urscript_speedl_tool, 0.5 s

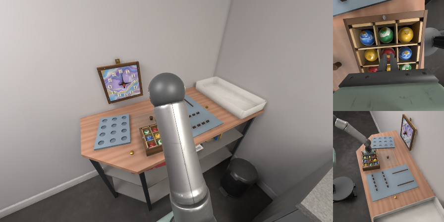R -8 631 587, 12 99 4, 37 -1 -93, 8. Camera 703, 0 62 78, 100 0 0

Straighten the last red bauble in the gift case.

speedl(in_tool([-0.001, -0.001, 0.003, -0.03, 0.01, 0.00]), a=5)
rq_move(210)
